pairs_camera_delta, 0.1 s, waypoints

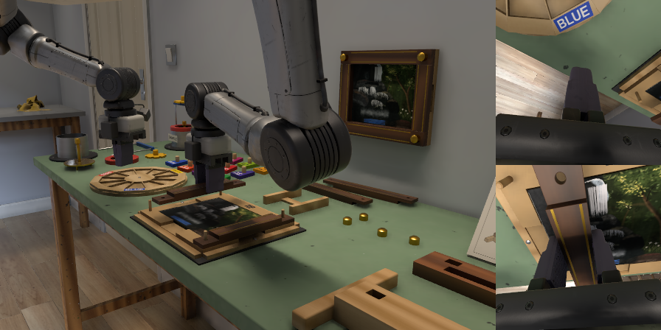R -80 39 924, 0 97 23, 62 18 -77, 31. L -286 -12 1021, 1 97 23, 88 11 -47, 0. Base. Camera 325, 0 -97 -23

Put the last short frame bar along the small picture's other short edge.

R: position x=-30 y=-4 z=+40 grip=-11 | L: position x=+1 y=+0 z=+0 rotation rx=+0.0 ry=+0.1 rz=+0.3 | base forward=+0 left=+0 turn_left=+0.0
